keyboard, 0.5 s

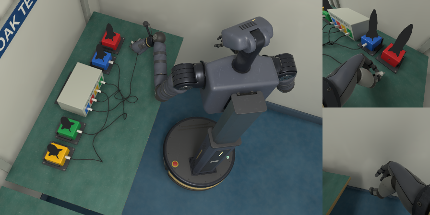R 411 1492 1082, -60 76 24, 37 1 93, 23, tips 15 21 125, 15 73 125, 6 44 74, -10 40 66, -21 40 59. L -83 1563 1100, -29 74 60, 79 -17 58, 0, tips 16 -37 123, 16 -57 124, 7 -45 63, -10 -42 56, -22 -42 51. Base. Camera 1635, 5 91 40, 100 -5 0

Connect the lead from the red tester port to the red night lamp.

L> a16 f7 w5 i3 q28 l3 thumb -2 16 9 index -3 -14 9 middle 0 -1 -1 ring 0 -1 -1
